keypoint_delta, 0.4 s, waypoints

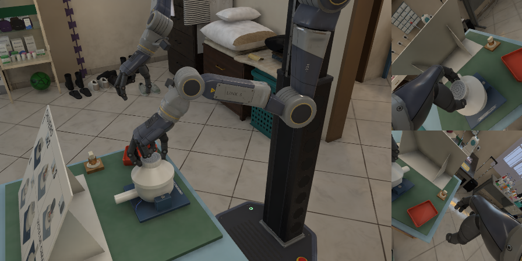R -217 449 1001, 0 100 0, -88 0 -47, 68, tips 15 6 124, 24 88 126, 6 88 125, -10 40 66, -21 39 59. L -139 512 712, 0 100 1, 96 0 28, 49, tips 16 -15 125, 24 -78 126, 6 -79 126, -10 -41 57, -22 -41 51. Base. Camera 666, -2 52 86, 100 3 0

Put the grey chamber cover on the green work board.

R501500500495500498503500502t500500500i500500500m500500500r500501500l500500500 L501499501459501527545501471t502470493i498518496m500520494r500499499l500500500 B500500500
